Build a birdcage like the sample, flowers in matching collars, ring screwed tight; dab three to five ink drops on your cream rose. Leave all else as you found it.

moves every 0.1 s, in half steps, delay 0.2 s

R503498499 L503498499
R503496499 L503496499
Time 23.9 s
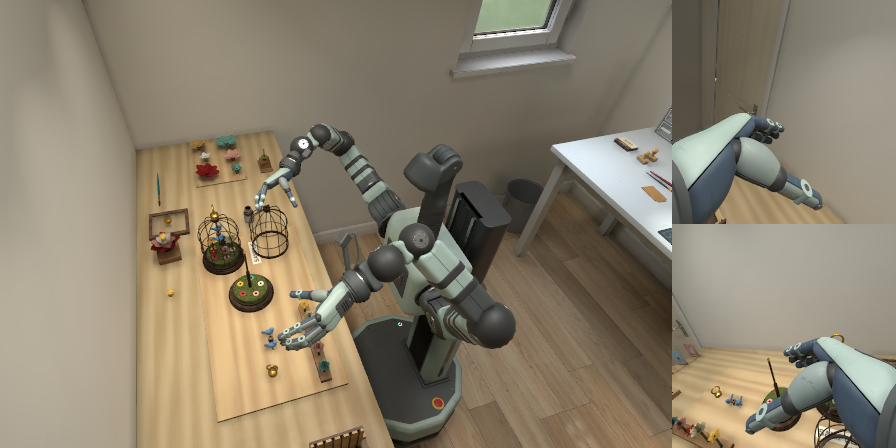C546 R467710477517551416403494477081t513490603i518589604m503590605r489590602e515724572 L485669362409540507511509599081t513510603i518411604m503411605r489410602e582683366

R503490499e500490500 L503490499e498490499
R502480501e500480500 L502480501e498480499
R502470501e500470500 L504470502e498470499
R503462499e498462499 L504462500e500464500
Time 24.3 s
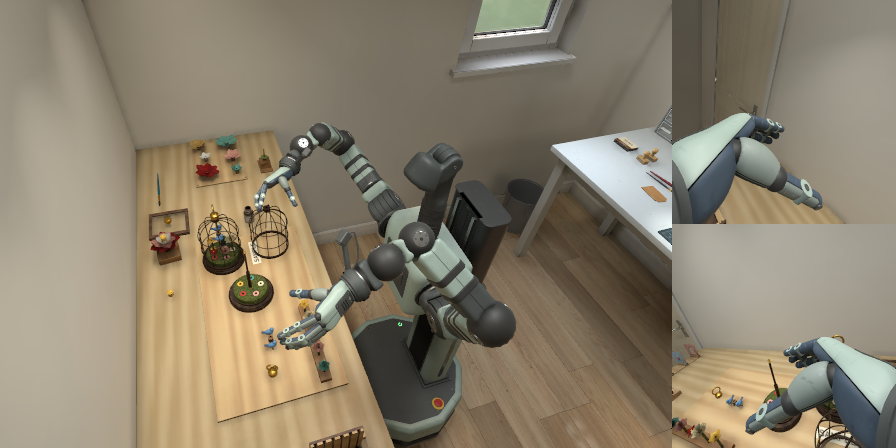C546 R467709477517551416403495477081t513490603i518589604m503590605r489590602e515723572 L485667362409540507511509599081t513510603i518411604m503411605r489410602e582682366

R504452500e499456497 L503454499e499458502
R503448499e497454497 L503448499e497456505
R503450499e497456497 L503450499e497456505
R502456501e498458499 L502456501e499458502
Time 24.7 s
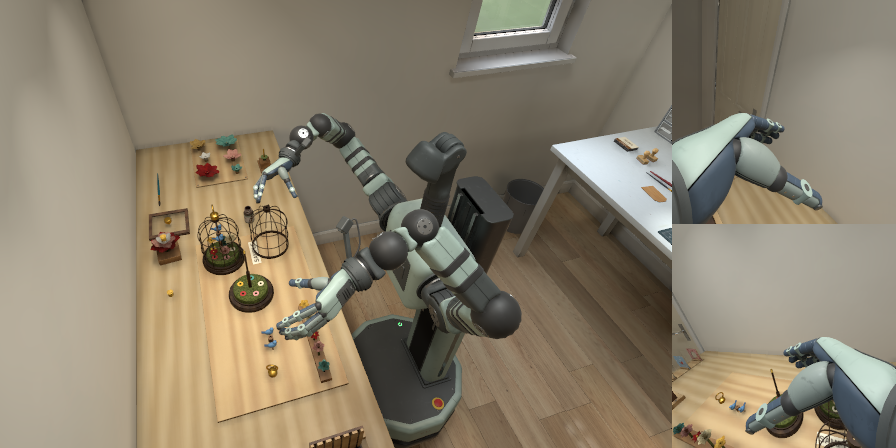C546 R467700477517551416403495477081t513490603i518589604m503590605r489590602e515715572 L485659362409540507511509599081t513510603i518411604m503411605r489410602e582674366

R502458501e500458500 L503460499e498460499
R503460499e500460500 L504462500e499462497
R503460499e500460500 L504460500e498462499
R503460499e500462500 L503460499e498460499
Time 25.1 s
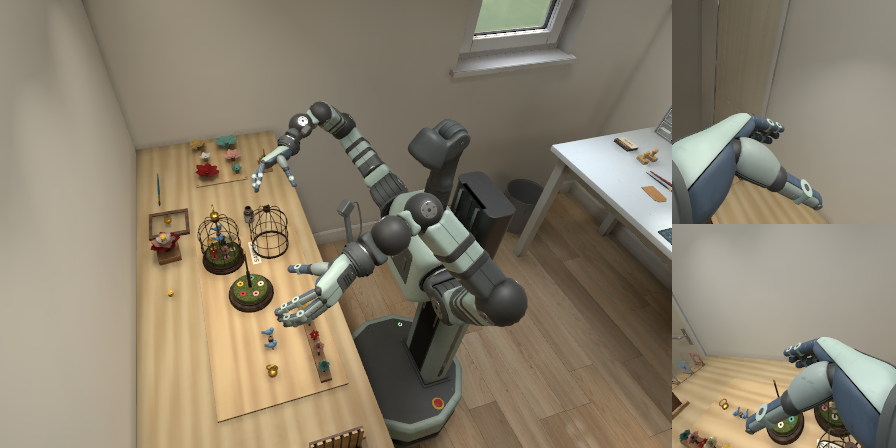C546 R467690477517551416403495477081t513490603i518589604m503590605r489590602e515705572 L485649362409540507511509599081t513510603i518411604m503411605r489410602e582665367

R504458500e498460499 L503458499e498458499
R503456499e498458499 L503456499e498458499
R503458499e500458500 L503458499e498458499
R503458499e500458500 L502458501e500458500
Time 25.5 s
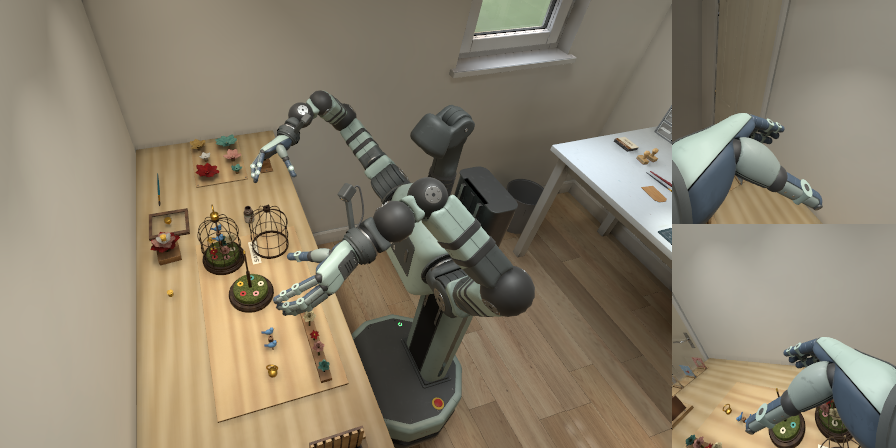C546 R467681477517551416403495477081t513490603i518589604m503590605r489590602e515697572 L485640362409540507511509599081t513510603i518411604m503411605r489410602e582656367

R504456502e500458500 L504456500e500458500
R504458502e500460500 L504460500e498460499
R503458499e498460499 L503460499e498460499
R503458499e498458499 L503458499e498460499
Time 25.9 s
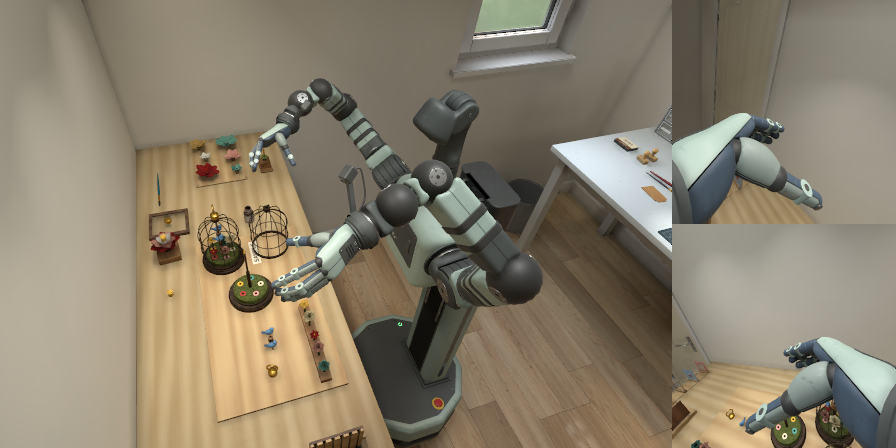C546 R467672477517551416403495477081t513490603i518589604m503590605r489590602e515687572 L485631362409540507511509599081t513510603i518411604m503411605r489410602e582647367

R503460499e500458500 L503460499e498460499
R503458499e500460500 L503460499e500460500
R503458499e498460499 L504458502e500460500
R503458499e498460499 L504458502e498458499
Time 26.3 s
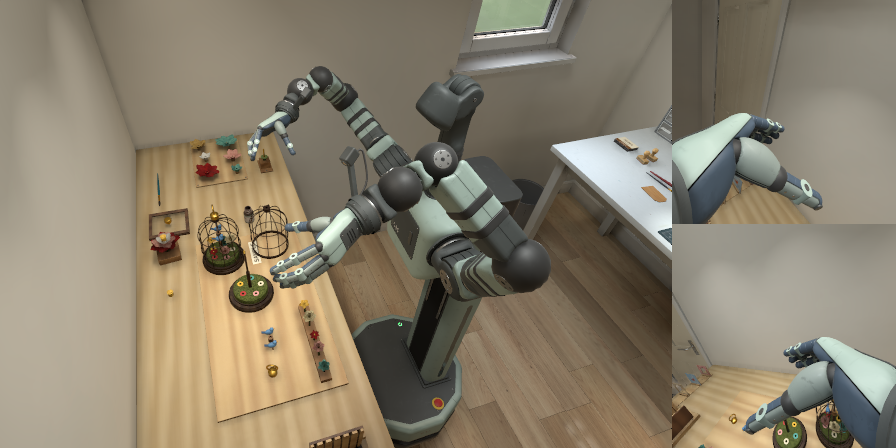C546 R467663477517551416403495477081t513490603i518589604m503590605r489590602e515679572 L485622362409540507511509599081t513510603i518411604m503411605r489410602e582638367

R504456502e500458500 L503458499e498458499
R502460501e500458500 L503460499e499460497
R503468499e501464503 L504466500e500462496
R503476499e501472503 L504476500e501470494
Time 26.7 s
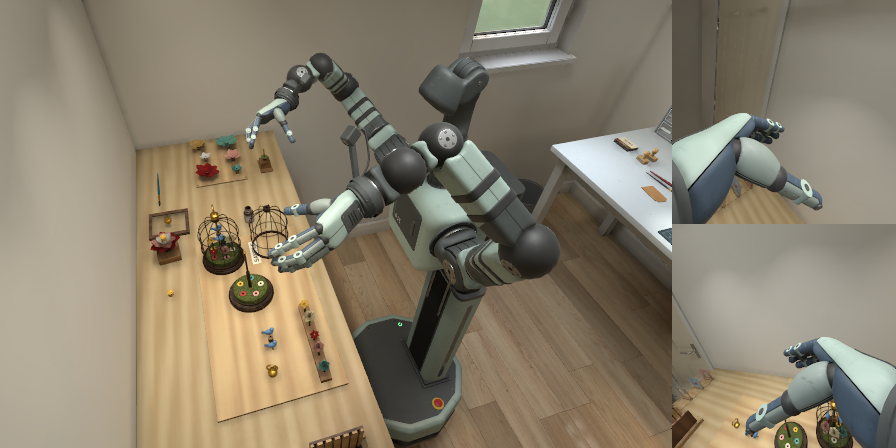C546 R467654477517551416403495477081t513490603i518589604m503590605r489590602e515669572 L485613362409540507511509599081t513510603i518411604m503411605r489410602e582629367

R504486500 L503486499e499484497
hold
hold
hold
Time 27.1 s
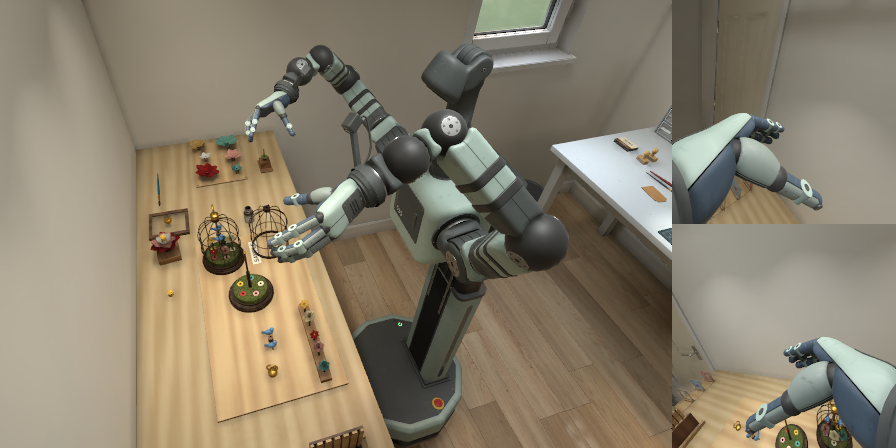C546 R467650477517551416403495477081t513490603i518589604m503590605r489590602e515664572 L485609362409540507511509599081t513510603i518411604m503411605r489410602e582623366

L504498500
hold
B500503500
R503498499 B500514500
B500527499
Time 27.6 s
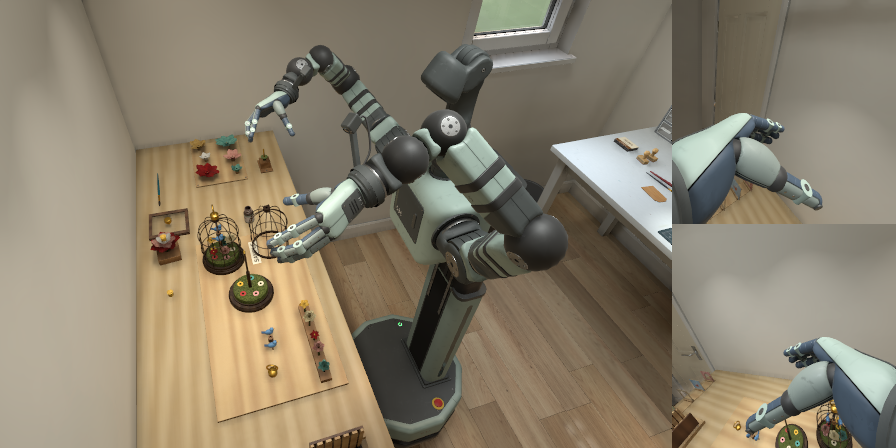C546 R467650477517551416403495477081t513490603i518589604m503590605r489590602e515664572 L485609362409540507511509599081t513510603i518411604m503411605r489410602e582623366

B499534499
B499529499
B500515500
hold
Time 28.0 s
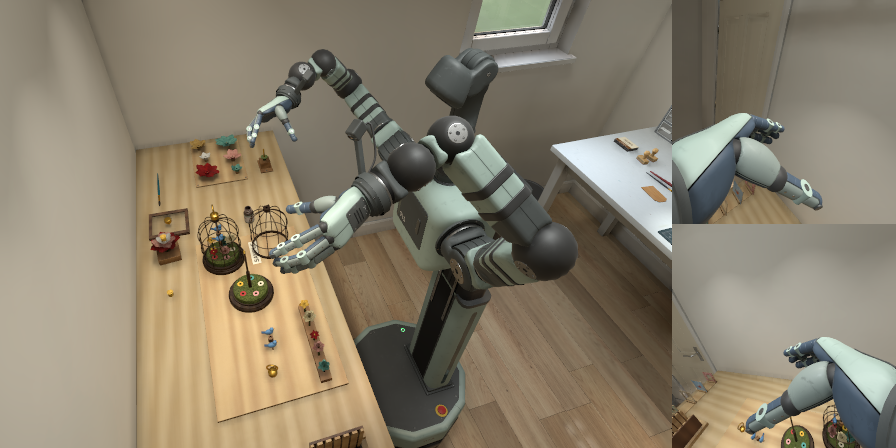C546 R470650469517551416403495477081t513490603i518589604m503590605r489590602e518663563 L487609354409540507511509599081t513510603i518411604m503411605r489410602e585623357

hold
hold
hold
hold
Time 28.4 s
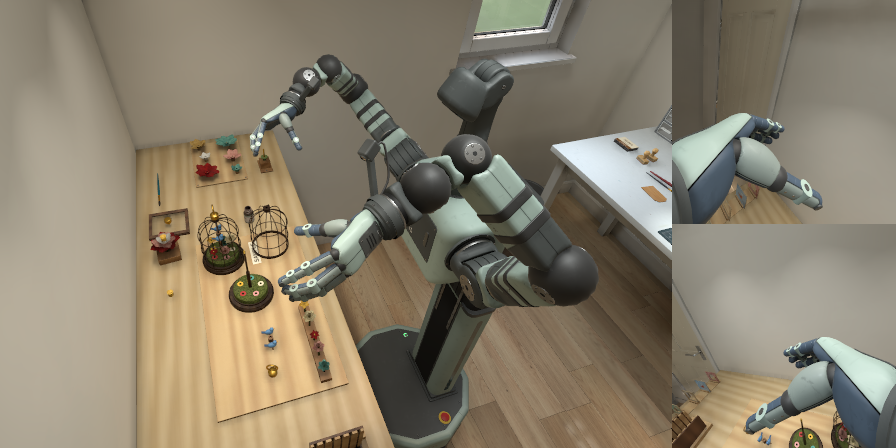C546 R471650464517551416403494477081t513490603i518589604m503590605r489590602e520664560 L489609349409540507511509599081t513510603i518411604m503411605r489410602e586622354

hold
hold
hold
hold
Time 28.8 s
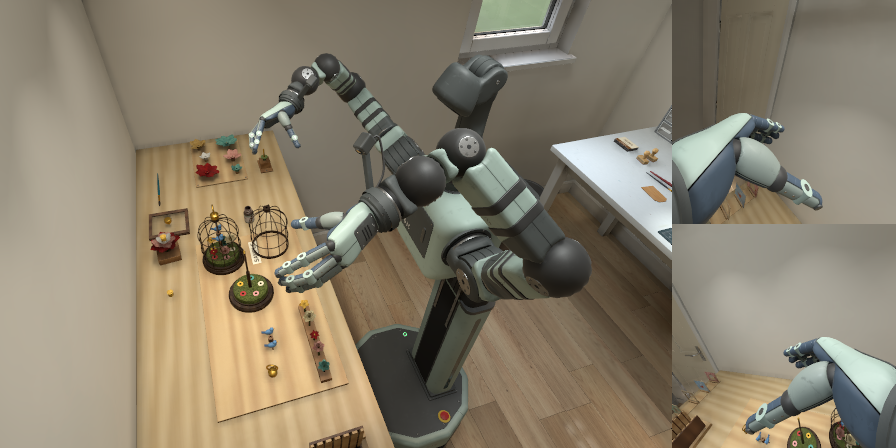C546 R472650464517551416403495477081t513490603i518589604m503590605r489590602e519663560 L489609349409540507511508599081t513510603i518411604m503411605r489410602e586623353

hold
L501504498498502499500
L495516491496504494500
L485532489492510490500
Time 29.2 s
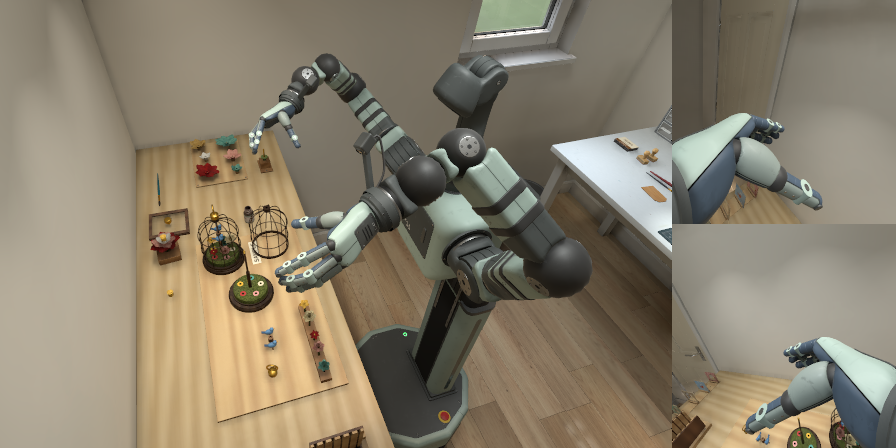C546 R471650465517551416403495477081t513490603i518589604m503590605r489590602e519664560 L489609350409540507511509599081t513510603i518411604m503411605r489410602e586623354

L476548491486516483500e482524472
L467566489481522478500e476534461
L463582490477528474500e477542454
L464596488473534472500e479550451
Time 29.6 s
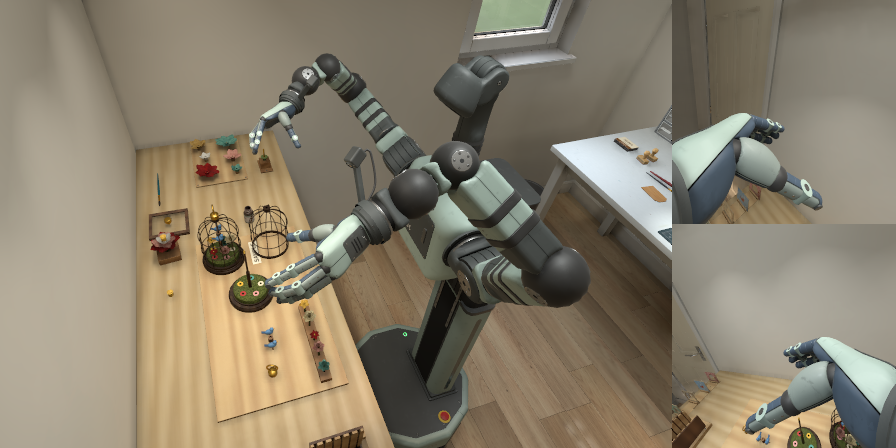C546 R472650464517551416403495477081t513490603i518589604m503590605r489590602e519664560 L485616348413548510519514597081t513510603i518411604m503411605r489410602e584626350

L469608486469536472500e479560449
L474616484466538473500e484568449
L481622485463542474500e490574449
L490624484462542478500e498578453
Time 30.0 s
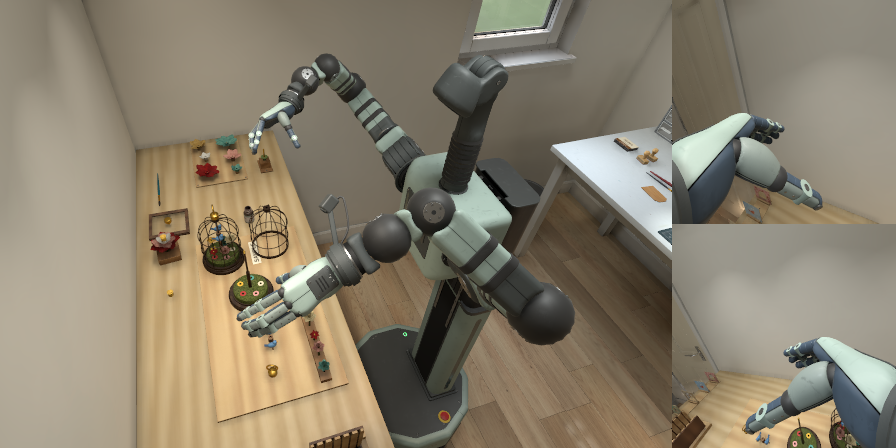C546 R471650465517551416403495477081t513490603i518589604m503590605r489590602e519664560 L477637346428568517545526585081t513510603i518411604m503411605r489410602e579636340

L500624485463540481500e507582457
L509618484461540484500e515580463
L516612483460538486500e520576470
L524602482461532489500e526570477
